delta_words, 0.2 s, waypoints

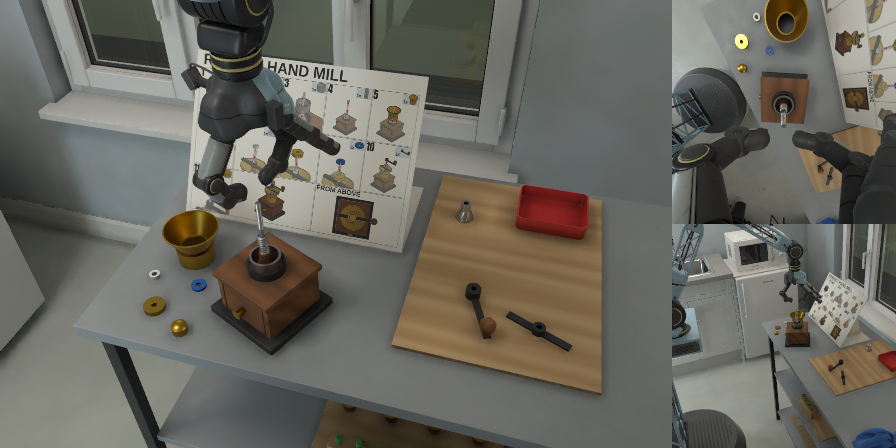R -125 524 675, 0 100 0, 66 0 75, 27, tips 0 -30 157, 30 124 157, 0 20 160, -30 125 157. Base. Camera 769, -2 66 75, 100 3 0

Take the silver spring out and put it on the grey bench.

R down 5 ccw 1 close 6t500506501i500499501m500500500r500500500 B500500500
